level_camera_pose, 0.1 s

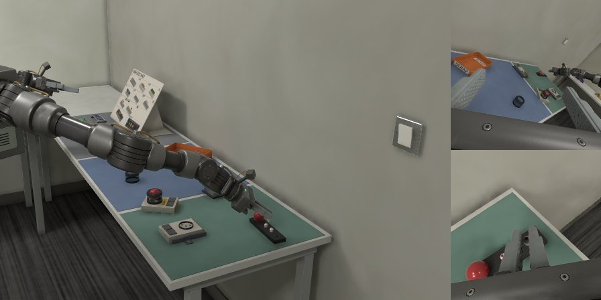R 156 735 1420, 82 57 2, 3 0 -100, 10. L -641 509 2072, 96 7 -26, -22 -35 -91, 110. Base. Camera 826, 1 35 94, 100 -3 0
R539684605582557502503500400010 L340627768596507474478465409110 B500500500

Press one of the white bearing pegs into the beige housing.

R525681607582557504505500400007
